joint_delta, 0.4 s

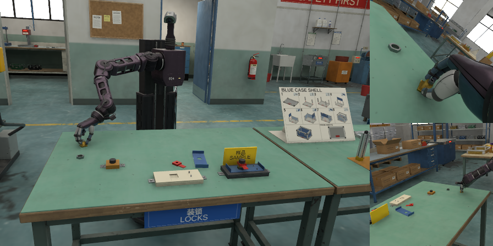R joints 59 84 -93 76 29 -55 120, 381 -668 21, 16 -26 -95, 7 -96 28, 17, tips 13 23 105, 20 53 106, 5 53 106, -8 34 56, -18 33 50. Torso joints 650. Base. Camera 1598 -1019 504, -76 57 -30, 59 81 5

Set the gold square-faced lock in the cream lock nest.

R500500500500500500500483t501515495i499491497m499492496r500500498l501500498
